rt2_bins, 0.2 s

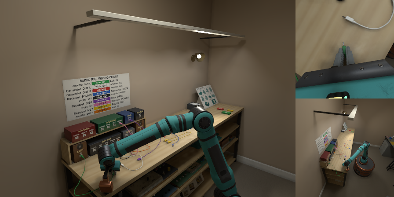R 658 414 16, 27 -46 -85, -86 -51 0, 10. Camera -100 1122 733, 55 -80 -24, -82 -57 -1

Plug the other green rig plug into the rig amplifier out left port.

0 128 128 131 128 128 128 255
